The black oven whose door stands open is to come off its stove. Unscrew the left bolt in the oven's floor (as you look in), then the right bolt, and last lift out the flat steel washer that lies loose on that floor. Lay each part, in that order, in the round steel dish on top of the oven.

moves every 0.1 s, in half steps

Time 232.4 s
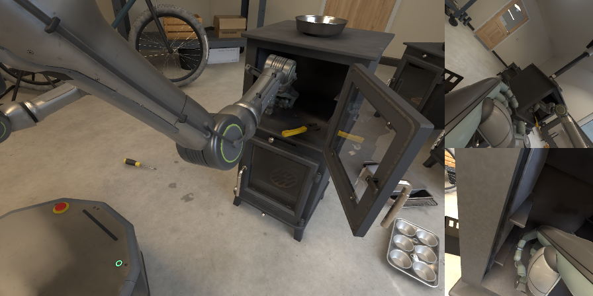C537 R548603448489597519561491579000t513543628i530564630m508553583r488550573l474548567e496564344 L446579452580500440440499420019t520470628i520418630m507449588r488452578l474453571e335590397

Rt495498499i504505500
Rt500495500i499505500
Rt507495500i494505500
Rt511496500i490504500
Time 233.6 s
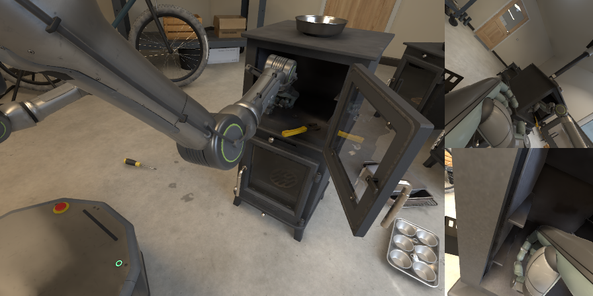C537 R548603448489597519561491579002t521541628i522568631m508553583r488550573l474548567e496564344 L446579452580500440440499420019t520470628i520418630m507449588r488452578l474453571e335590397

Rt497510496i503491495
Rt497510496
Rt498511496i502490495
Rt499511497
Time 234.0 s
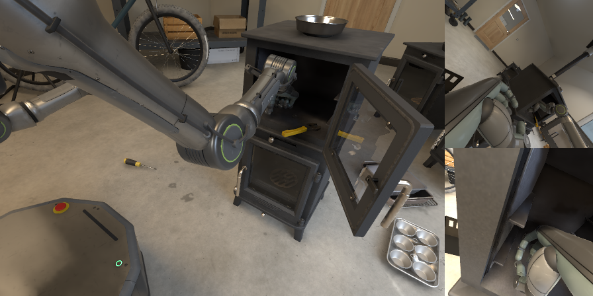C537 R548603448489597519561491579000t516543628i528566630m508553583r488550573l474548567e496564344 L446579452580500440440499420019t520470628i520418630m507449588r488452578l474453571e335590397

Ri500491496
Rt496502500i503499500
Rt494499500i504502500
Rt494498500i504504500
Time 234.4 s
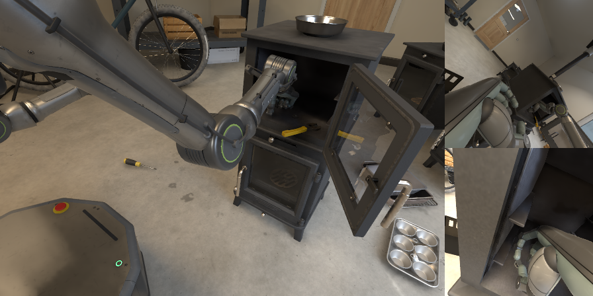C537 R548603448489597519561491579000t511543628i532565630m508553583r488550573l474548567e496564344 L446579452580500440440499420019t520470628i520418630m507449588r488452578l474453571e335590397

Rt498496500i501505500
Rt504495500i495505500
Rt510495500i491505500
Rt511496500i490503500
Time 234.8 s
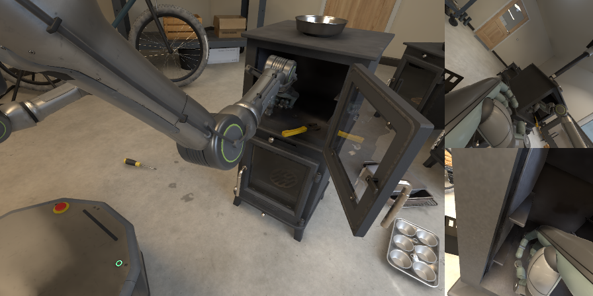C537 R548603448489597519561492579007t517538628i526572630m508553583r488550573l474548567e496564344 L446579452580500440440499420019t520470628i520418630m507449588r488452578l474453571e335590397

Rt508500499i494499499
Rt504505498i498494498
Rt501510497i501490497
Rt500510498i501490497
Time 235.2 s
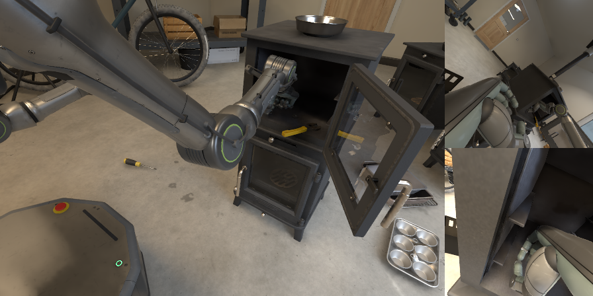C537 R548603448489597519561491579002t522541627i522568630m508553583r488550573l474548567e496564344 L446579452580500440440499420019t520470628i520418630m507449588r488452578l474453571e335590397

Rt498508498
Rt498508497i502491496
Rt497509497
Ri503491496
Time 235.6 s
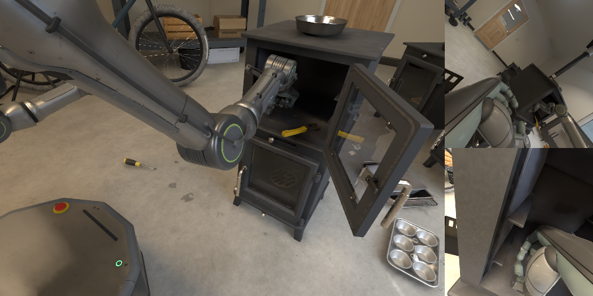C537 R548603448489597519561491579001t520541628i523568631m508553583r488550573l474548567e496564344 L446579452580500440440499420019t520470628i520418630m507449588r488452578l474453571e335590397

Rt497510497i503490496
Rt497510497
Rt498511496i502491495
Rt498511496i500491495
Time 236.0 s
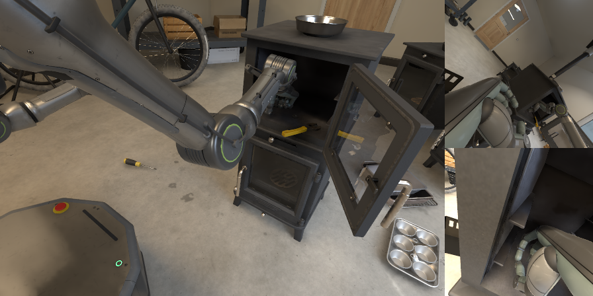C537 R548603448489597519561491579000t516542628i528565630m508553583r488550573l474548567e496564344 L446579452580500440440499420019t520470628i520418630m507449588r488452578l474453571e335590397

hold
Rt494500500i503501500
Rt493498500i505503500
Rt495497500i503504500
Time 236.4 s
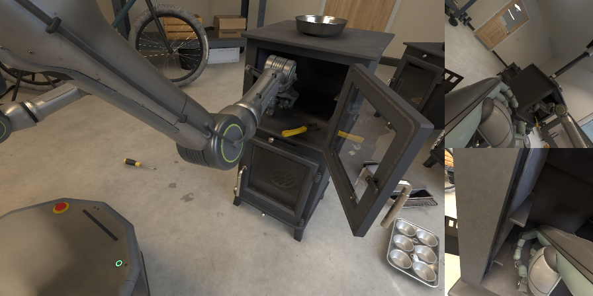C537 R548603448489597519561491579000t510542628i532566630m508553583r488550573l474548567e496564344 L446579452580500440440499420019t520470628i520418630m507449588r488452578l474453571e335590397

Rt501495500i498506500
Rt508495500i492505500
Rt512496500i490504500
Ri492501500
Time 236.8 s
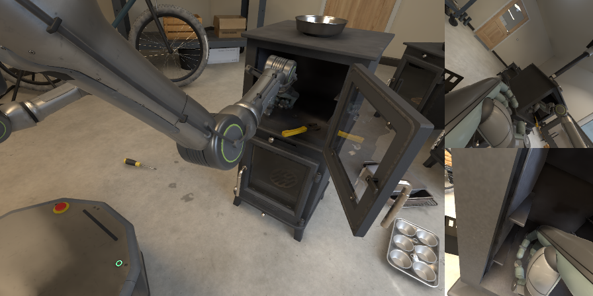C537 R548603448489597519561492579008t519537628i524572630m508553583r488550573l474548567e496564344 L446579452580500440440499420019t520470628i520418630m507449588r488452578l474453571e335590397

Rt505503499i497497499
Rt502508498i500492498
Rt501511497i502489497
Rt498509498i501491497
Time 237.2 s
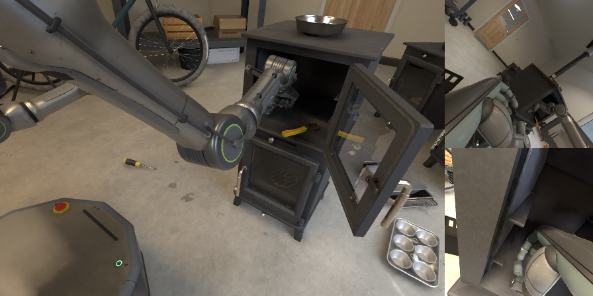C537 R548603448489597519561491579002t522541628i522568630m508553583r488550573l474548567e496564344 L446579452580500440440499420019t520470628i520418630m507449588r488452578l474453571e335590397

hold
Ri502491496
Rt497509496i503491495
Rt497510496
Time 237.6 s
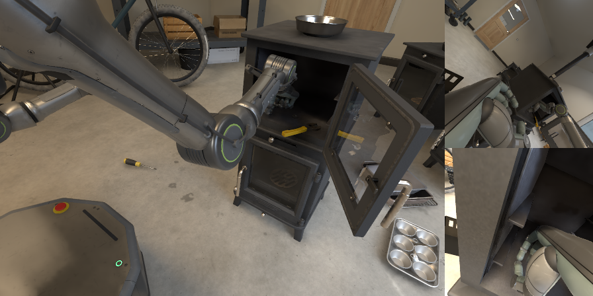C537 R548603448489597519561491579002t520541628i524568631m508553583r488550573l474548567e496564344 L446579452580500440440499420019t520470628i520418630m507449588r488452578l474453571e335590397

Rt497510496i503490495
Rt497511496
Ri501490495
Rt499511497i499491495
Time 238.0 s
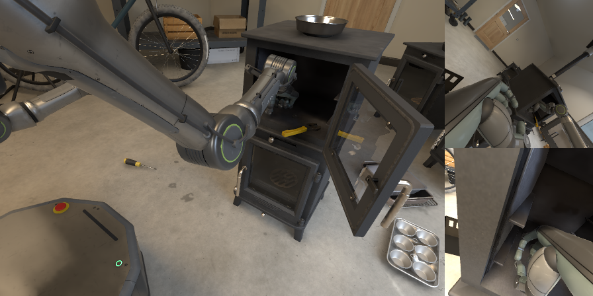C537 R548603448489597519561491579000t515543628i529565631m508553583r488550573l474548567e496564344 L446579452580500440440499420019t520470628i520418630m507449588r488452578l474453571e335590397

Rt496501500i503499499
Rt494499500i504502500
Rt495497500i504505500
Rt499495500i500506500
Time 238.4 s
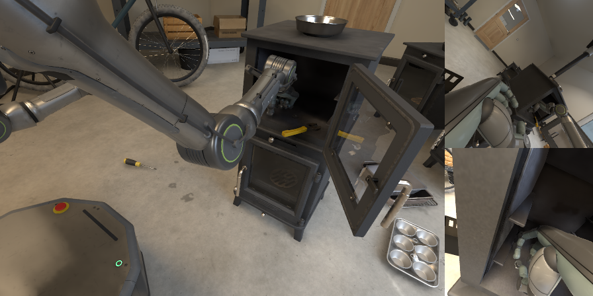C537 R548603448489597519561491579000t510542627i533567630m508553583r488550573l474548567e496564344 L446579452580500440440499420019t520470628i520418630m507449588r488452578l474453571e335590397

Rt506495500i495505500
Rt510495500i490505500
Rt511497500i491503500
Rt506501500i494499500
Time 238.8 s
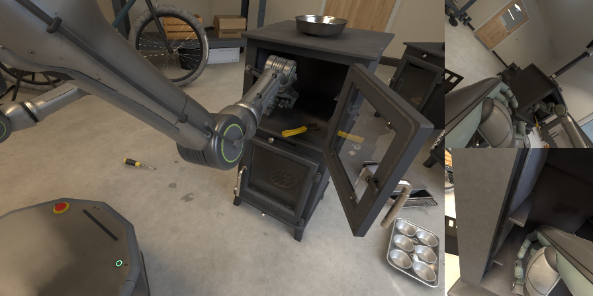C537 R548603448489597519561491579008t521537628i522573630m508553583r488550573l474548567e496564344 L446579452580500440440499420019t520470628i520418630m507449588r488452578l474453571e335590397

Rt503506499i499493499
Rt501511497i501489497
Rt499510497i502489496
hold
Rt498508497
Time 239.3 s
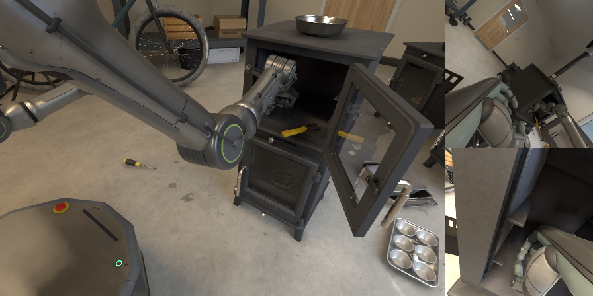C537 R548603448489597519561491579001t521541628i522568630m508553583r488550573l474548567e496564344 L446579452580500440440499420019t520470628i520418630m507449588r488452578l474453571e335590397

Rt498508497
Rt497509497i503491496
Rt497509497
Rt497510497i503490496
Rt498510497
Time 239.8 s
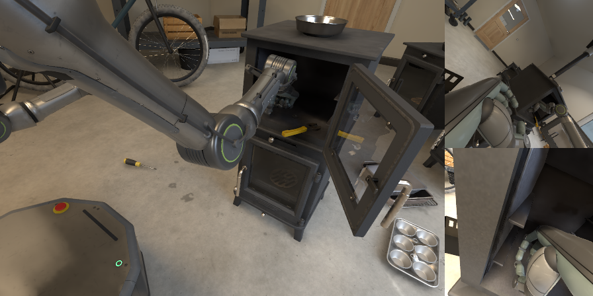C537 R548603448489597519561491579000t517542628i526566630m508553583r488550573l474548567e496564344 L446579452580500440440499420019t520470628i520418630m507449588r488452578l474453571e335590397

Rt499511497i501491496
Rt496502499i503499499
Rt494500499i504501499
Rt493498499i504504500
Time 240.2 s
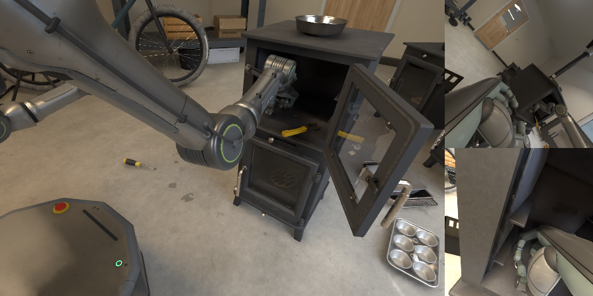C537 R548603448489597519561491579000t512543628i531564630m508553583r488550573l474548567e496564344 L446579452580500440440499420019t520470628i520418630m507449588r488452578l474453571e335590397

Rt497496500i502505501
Rt503495500i496505500
Rt509495500i491505500
Rt512497500i490504500
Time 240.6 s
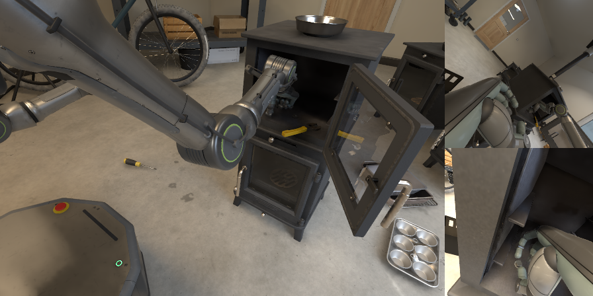C537 R548603448489597519561492579006t514538627i528571630m508553583r488550573l474548567e496564344 L446579452580500440440499420019t520470628i520418630m507449588r488452578l474453571e335590397

Ri493501500
Rt504504499i497495499
Rt501509498i500490497
Rt501511497i502489496
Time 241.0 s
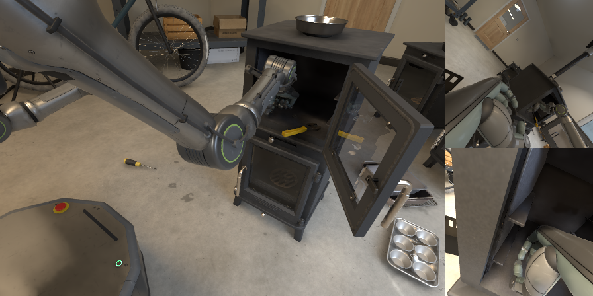C537 R548603448489597519561491579002t522540627i522568629m508553583r488550573l474548567e496564344 L446579452580500440440499420019t520470628i520418630m507449588r488452578l474453571e335590397

Rt499508498
Rt498508497i502491496
Rt497509497
Ri503491496
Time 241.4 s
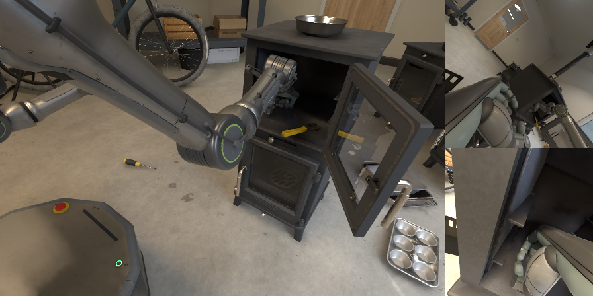C537 R548603448489597519561491579001t520541628i522568631m508553583r488550573l474548567e496564344 L446579452580500440440499420019t520470628i520418630m507449588r488452578l474453571e335590397

Rt497509497
Rt497510497i503490496
hold
Rt498511497i501491496
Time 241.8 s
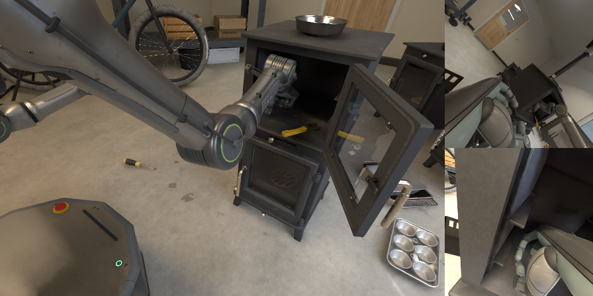C537 R548603448489597519561491579000t516542628i528565631m508553583r488550573l474548567e496564344 L446579452580500440440499420019t520470628i520418630m507449588r488452578l474453571e335590397

Rt499511496
Rt495501499i503501499
Rt494499499i504504499
Rt495498499i503505500
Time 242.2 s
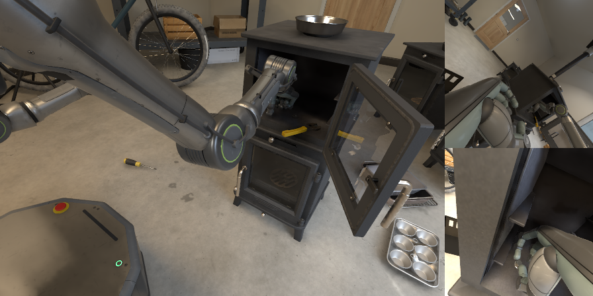C537 R548603448489597519561491579000t511543627i532566629m508553583r488550573l474548567e496564344 L446579452580500440440499420019t520470628i520418630m507449588r488452578l474453571e335590397

Rt500495500i499505501
Rt506495500i493505500
Rt511495500i490504500
Rt510498500i491502500
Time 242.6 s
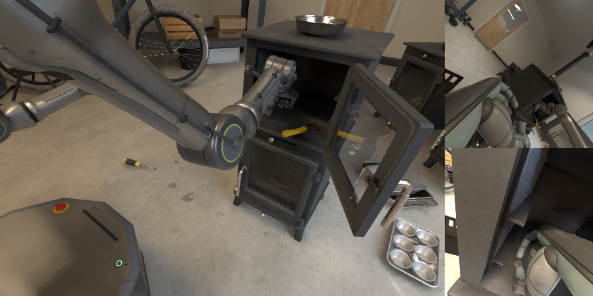C537 R548603448489597519561491579008t518537627i524572630m508553583r488550573l474548567e496564344 L446579452580500440440499420019t520470628i520418630m507449588r488452578l474453571e335590397

Rt506501500i496498500
Rt502507498i499492498
Rt501511498i502489497
Rt499509498i502490497
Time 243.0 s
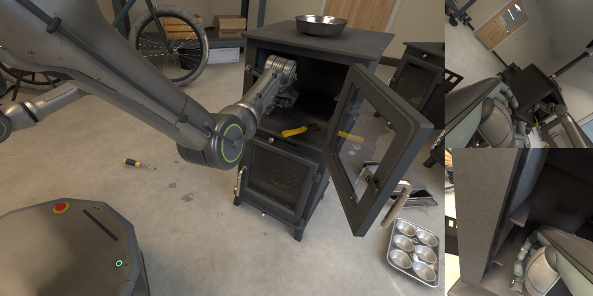C537 R548603448489597519561491579002t522540628i522568630m508553583r488550573l474548567e496564344 L446579452580500440440499420019t520470628i520418630m507449588r488452578l474453571e335590397

hold
Rt498509497
Rt497509496i502491495
Rt497510496i503491495
